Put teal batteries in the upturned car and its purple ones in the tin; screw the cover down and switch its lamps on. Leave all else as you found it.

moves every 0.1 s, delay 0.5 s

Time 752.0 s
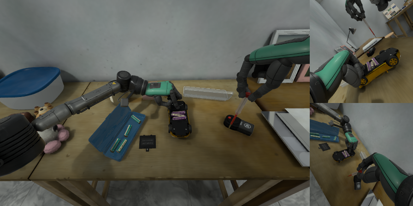C542 R552548311501600502456499590003t515538625i524555625m506556625r490543556l478542551e621536239 L519591345558581492420559511000t521456580i517450625m506456575r490460566l478461560e423558289 E505525

L500489498500499504500
L499482496501498509500i500498500
R500499499 L498477493502498515500i500501500
L497476492502497519500i500501500
L497476492501497521500
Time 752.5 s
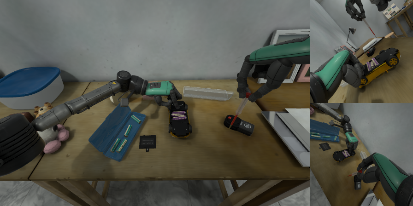C542 R552548311501600501455499590003t515538625i524555625m506556625r490543556l478542551e621536239 L519591345558581492420559511000t521456580i517450625m506456575r490460566l478461560e423558289 E505525

L497477491501497522500
L497481493501497518500
hold
L499497499
hold
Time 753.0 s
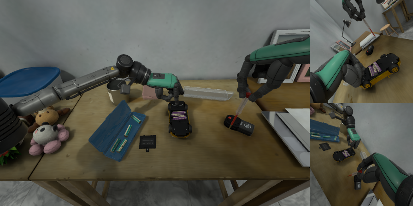C542 R552548311501600501455499590003t515538625i524555625m506556625r490543556l478542551e621536239 L518582343539592496409540509000t521456580i517452625m506456575r490460566l478461560e419547290 E505525

hold
hold
hold
L501500499
L501500499
